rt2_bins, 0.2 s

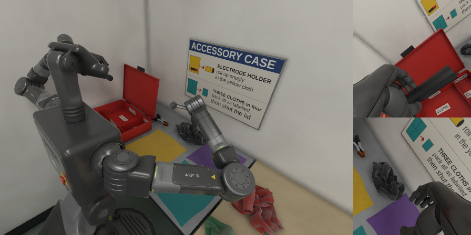R 480 -169 1045, 10 -4 -99, 92 38 8, 54, tips 15 12 125, 21 81 126, 4 82 125, -13 82 122, -28 84 110. L 328 432 1202, 20 -2 -98, -98 6 -21, 27, tips 15 -25 124, 21 -67 125, 4 -68 125, -13 -66 122, -27 -64 109. Base. Camera -124 -537 1559, 64 54 -55, 67 -74 5

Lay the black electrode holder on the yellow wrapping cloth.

0 118 128 127 133 139 124 110 128 128 128 128 128 128 128 128 128 128 128 128 128 128 128 128 128 128 128 128 128 222 128 128 128 128 128 128 128 128 128 128 128 128 128 128 128 128 128 128
